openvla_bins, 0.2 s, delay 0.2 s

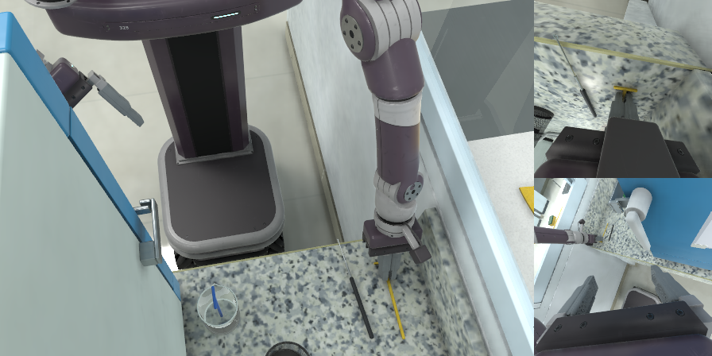R -227 -50 720, 61 60 52, -70 71 2, 94. L 233 180 968, 7 78 62, 99 -14 7, 5. Camera 964, 0 -45 -89

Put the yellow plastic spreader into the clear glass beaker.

128 128 128 128 128 128 255 128 121 113 128 128 128 0
